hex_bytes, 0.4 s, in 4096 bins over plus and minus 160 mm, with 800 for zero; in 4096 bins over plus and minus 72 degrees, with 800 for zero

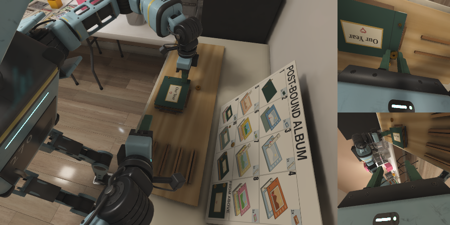R -68 416 241, 6 41 91, -10 91 -40, 60. L 48 555 573, -1 100 1, 28 -1 96, 20. Camera 1436, -3 81 58, 100 4 0

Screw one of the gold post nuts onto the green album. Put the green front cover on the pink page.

8008008008008008007418018018047FE7FBD28FFF
